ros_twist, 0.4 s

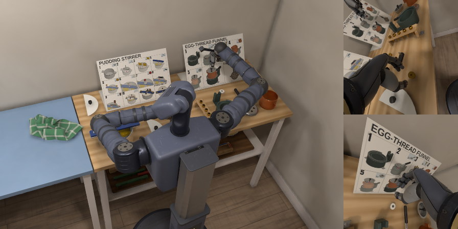R 600 -531 202, 0 0 -100, 87 -50 0, 17, tips 15 30 124, 24 62 125, 6 63 125, -10 40 66, -22 39 60. L 355 -160 71, 0 1 -100, -45 89 0, 36, tips 15 -22 124, 24 -72 125, 6 -72 125, -10 -40 66, -21 -39 60. Base. Camera -761 517 1520, 60 -35 -72, -45 -89 6

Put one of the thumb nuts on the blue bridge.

right_twist: {linear: {x: 0.000, y: 0.000, z: 0.000}, angular: {x: 0.00, y: 0.00, z: 0.00}}
right_gripper: {position: 0.018}
right_thumb: {thumb_x: 0.000, thumb_y: 0.000, thumb_z: 0.000}
right_index: {index_x: 0.000, index_y: 0.000, index_z: 0.000}
right_middle: {middle_x: 0.000, middle_y: 0.000, middle_z: 0.000}
right_ring: {ring_x: 0.000, ring_y: 0.000, ring_z: 0.000}
right_little: {little_x: 0.000, little_y: 0.000, little_z: 0.000}
left_twist: {linear: {x: -0.011, y: -0.013, z: -0.046}, angular: {x: 0.02, y: 0.00, z: -0.06}}
left_gripper: {position: 0.036}
left_thumb: {thumb_x: 0.000, thumb_y: 0.000, thumb_z: 0.000}
left_index: {index_x: 0.000, index_y: 0.000, index_z: 0.000}
left_middle: {middle_x: 0.000, middle_y: 0.000, middle_z: 0.000}
left_ring: {ring_x: 0.000, ring_y: 0.000, ring_z: 0.000}
left_little: {little_x: 0.000, little_y: 0.000, little_z: 0.000}
cmd_vel: {linear: {x: 0.000, y: 0.000}, angular: {z: 0.000}}
